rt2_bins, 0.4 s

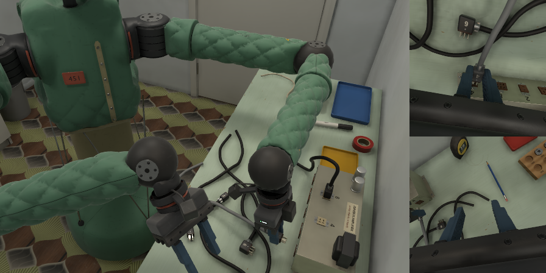R 882 115 176, 54 24 -81, 41 -91 0, 49. L 833 320 64, 16 13 -98, -62 78 0, 18. Camera 1188 -7 771, -69 28 -66, 37 93 1

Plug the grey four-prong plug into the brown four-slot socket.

0 128 128 128 128 128 128 142 138 132 114 129 128 147 255
